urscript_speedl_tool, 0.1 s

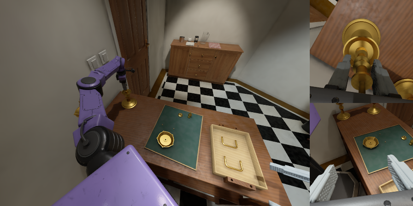R 334 364 32, -65 55 53, 58 -9 81, 94. L -251 534 702, 0 100 0, 18 0 -98, 40. Base. Head 48 46. Camera 734, 0 72 69, 100 0 0

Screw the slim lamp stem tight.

speedl(in_tool([0.000, 0.000, 0.000, 0.00, 0.00, 0.00]), a=5) # right
rq_move(0) # right
speedl(in_tool([-0.001, -0.002, 0.008, 0.00, 0.01, -2.10]), a=5) # left
rq_move(147) # left
set_base([0.000, 0.000, 0.00])
set_head([0.00, 0.00])
